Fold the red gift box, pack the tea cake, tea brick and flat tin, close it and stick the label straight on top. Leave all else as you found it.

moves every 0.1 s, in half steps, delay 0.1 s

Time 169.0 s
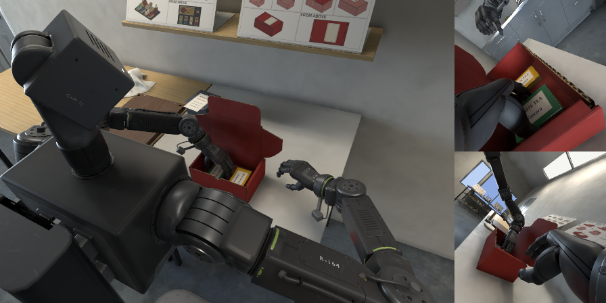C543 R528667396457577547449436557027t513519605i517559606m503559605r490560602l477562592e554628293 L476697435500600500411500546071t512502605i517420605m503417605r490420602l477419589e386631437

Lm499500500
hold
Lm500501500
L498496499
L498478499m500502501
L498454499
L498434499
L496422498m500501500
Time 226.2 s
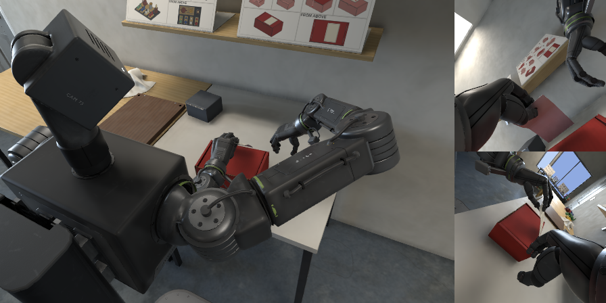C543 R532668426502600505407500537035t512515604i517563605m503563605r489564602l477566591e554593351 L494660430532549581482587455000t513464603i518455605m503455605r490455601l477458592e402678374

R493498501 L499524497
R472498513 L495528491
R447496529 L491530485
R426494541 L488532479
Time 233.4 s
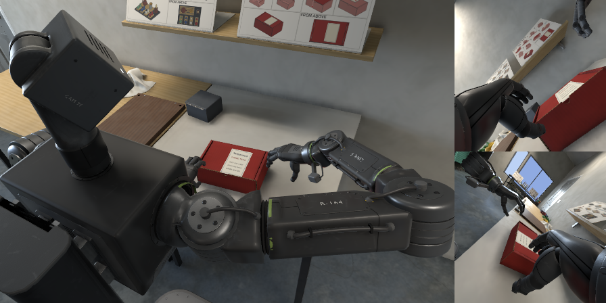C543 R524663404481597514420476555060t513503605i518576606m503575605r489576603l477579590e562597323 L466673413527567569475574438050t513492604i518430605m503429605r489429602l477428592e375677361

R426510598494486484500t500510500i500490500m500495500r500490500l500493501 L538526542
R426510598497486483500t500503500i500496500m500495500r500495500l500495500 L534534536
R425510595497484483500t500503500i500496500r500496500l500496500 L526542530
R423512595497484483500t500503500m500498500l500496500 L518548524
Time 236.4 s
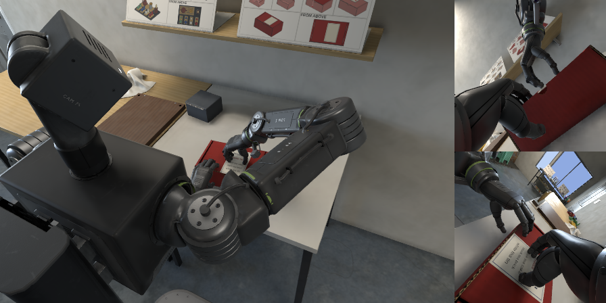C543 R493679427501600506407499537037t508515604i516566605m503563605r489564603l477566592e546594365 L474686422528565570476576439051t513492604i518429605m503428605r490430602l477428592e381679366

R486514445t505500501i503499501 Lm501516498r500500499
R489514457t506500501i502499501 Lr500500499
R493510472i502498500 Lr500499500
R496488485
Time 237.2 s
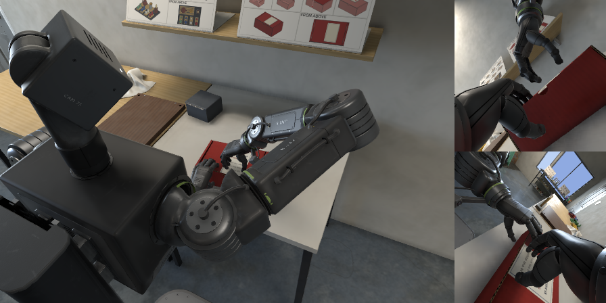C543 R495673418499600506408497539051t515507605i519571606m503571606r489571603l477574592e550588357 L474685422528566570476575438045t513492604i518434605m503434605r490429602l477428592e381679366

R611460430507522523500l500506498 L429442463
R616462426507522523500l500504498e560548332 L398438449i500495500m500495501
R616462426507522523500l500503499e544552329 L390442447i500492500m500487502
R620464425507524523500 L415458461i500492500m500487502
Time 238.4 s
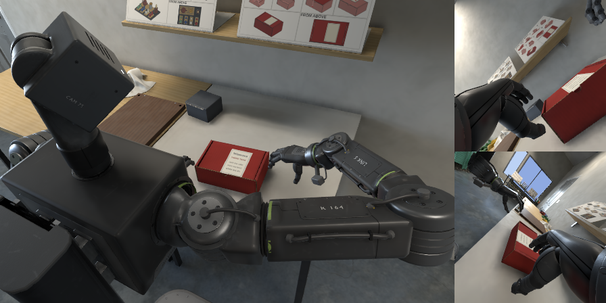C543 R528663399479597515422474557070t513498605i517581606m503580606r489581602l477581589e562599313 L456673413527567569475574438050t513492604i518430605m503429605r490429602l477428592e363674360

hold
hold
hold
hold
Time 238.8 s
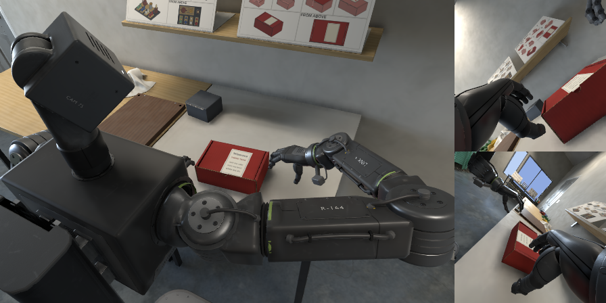C543 R528663399479597515422474557070t513498605i517581606m503580606r489581602l477581589e562599312 L456673413527567569475574438050t513492604i518430605m503429605r490429602l477428592e363674360

hold
hold
hold
hold
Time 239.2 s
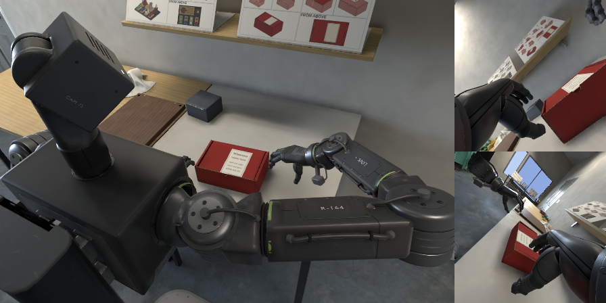C543 R528663399479597515422474557070t513498605i517581606m503580606r489581602l477581589e562599312 L456673413527567569475574438050t513492604i518430605m503429605r490429602l477428592e363674360

done
